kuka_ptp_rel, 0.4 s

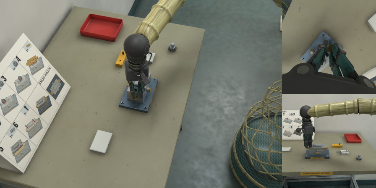R joints 112 3 65 64 121 80 -42, 871 143 94, 0 0 -100, 100 9 0, 14. Torso joints 505. Camera 931 1039 1132, -6 -65 -76, -100 8 0

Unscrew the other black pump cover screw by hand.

PTP_REL {A1 2.41, A2 -2.35, A3 -6.91, A4 -2.99, A5 6.58, A6 -2.42, A7 44.32}
GRIP(14.1)
